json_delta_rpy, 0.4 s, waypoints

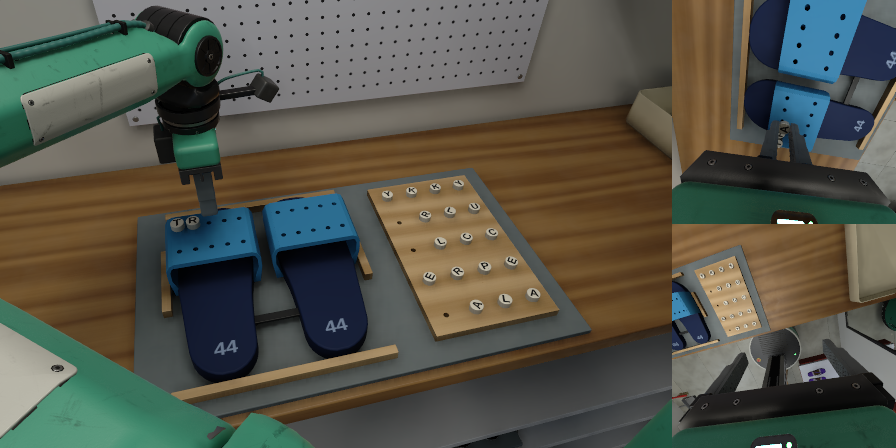R 489 -185 400, 0 0 -100, 0 -100 0, 110. L 598 381 121, -1 0 -100, -99 -12 1, 15. Camera 75 304 565, 71 -13 -69, -15 -99 3

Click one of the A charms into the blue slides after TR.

{"right": {"position": {"x": -0.1, "y": -0.5, "z": 0.0}, "rotation": {"roll": 0.0, "pitch": -0.1, "yaw": 0.0}}, "left": {"position": {"x": 0.9, "y": 6.9, "z": -5.8}, "rotation": {"roll": 0.0, "pitch": 0.1, "yaw": -1.5}, "grip": 0.00}}
